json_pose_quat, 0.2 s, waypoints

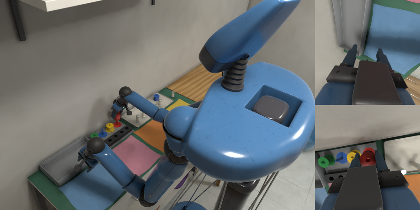R 720 -92 94, 37 0 -93, 0 -100 0, 44. L 522 311 134, 45 0 -89, -89 0 -45, 60. Base. Camera -190 759 1113, 46 -66 -60, -79 -61 7
{"right": {"position": [0.720, -0.092, 0.094], "rotation": [0.002, 0.982, 0.002, 0.190], "gripper": 0.044}, "left": {"position": [0.522, 0.311, 0.134], "rotation": [0.163, -0.687, 0.689, -0.163], "gripper": 0.060}, "base": [0.000, 0.000, 0.000]}

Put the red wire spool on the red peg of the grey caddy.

{"right": {"position": [0.720, -0.092, 0.090], "rotation": [0.002, 0.981, 0.004, 0.192], "gripper": 0.038}}
